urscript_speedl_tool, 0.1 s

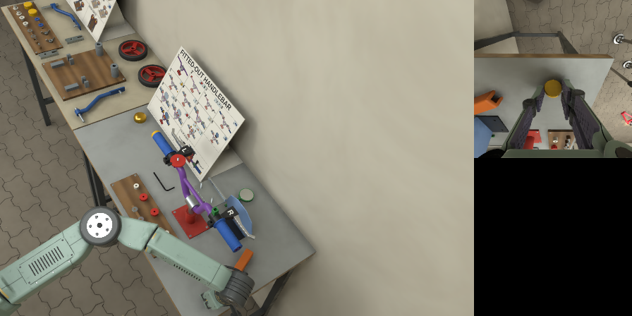R 95 1231 448, -18 95 26, -82 0 -57, 30. Base. Camera 1263, 11 78 62, 99 -14 0

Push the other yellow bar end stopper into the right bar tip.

speedl(in_tool([-0.042, 0.000, -0.122, 0.15, -0.11, -0.05]), a=5)
rq_move(255)
set_base([0.000, 0.000, 0.00])
